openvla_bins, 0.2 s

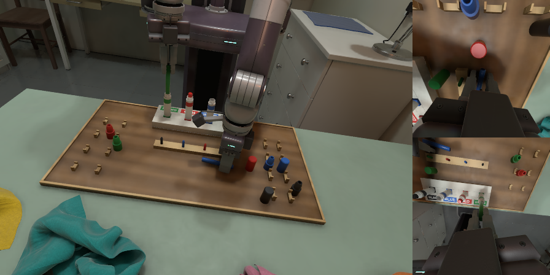R -101 -183 605, -12 75 65, -97 6 -24, 11. L 52 68 607, -13 74 66, -23 62 -75, 25. Base. Camera 465, 12 -74 -66

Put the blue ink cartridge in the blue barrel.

128 128 128 128 128 128 0 128 128 128 128 128 128 0 128 128 128
